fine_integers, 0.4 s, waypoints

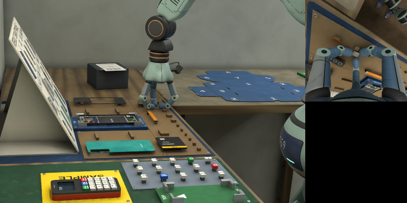R 406 -223 1, 0 0 -100, -11 99 0, 19, tips 0 -18 132, 15 8 132, -15 8 132. Base. Camera 622 1274 435, -13 -96 -26, -99 12 6
40598,-22269,79,1762,-31352,1,1859,0,-1768,13237,1516,824,13210,-1467,848,13217,0,0,0

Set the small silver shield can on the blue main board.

40610,-22282,60,1760,-31355,2,923,0,-1268,13237,1116,624,13210,-1067,648,13217,2,0,0
